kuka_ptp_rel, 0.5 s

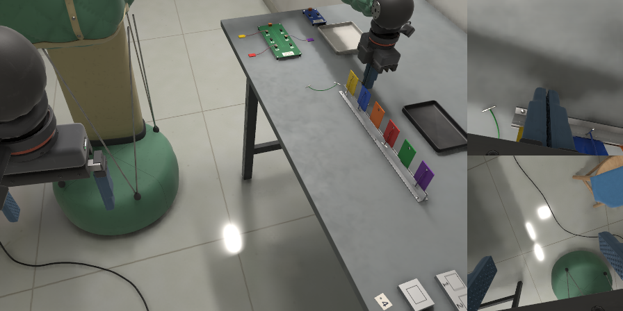R joints 93 9 -79 72 -90 101 -117, 872 132 258, 0 0 -100, 0 -100 0, 110. L joints -44 63 53 110 73 -102 -85, 428 795 40, 0 0 -100, 99 12 0, 1. Torso joints 585. Camera 1208 295 695, -66 12 -74, 17 99 2

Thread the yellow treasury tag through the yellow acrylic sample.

L: GRIP(13.3)
